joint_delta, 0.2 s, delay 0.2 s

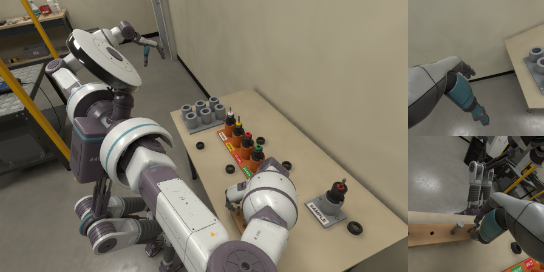R joints 74 106 -66 132 121 -77 -112, 299 -438 74, 0 -1 -100, -65 76 -1, 10, tips 22 37 153, 23 80 155, 8 54 93. L joints 95 96 -47 110 89 -70 16, 603 587 330, 0 0 -100, -100 0 0, 119, tips 22 14 152, 30 -130 154, 6 -130 154. Torso joints 387. Camera -47 -740 916, 44 59 -68, 74 -66 -10

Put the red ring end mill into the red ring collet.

R500500500500500500500491t500506500i501493500m500500500
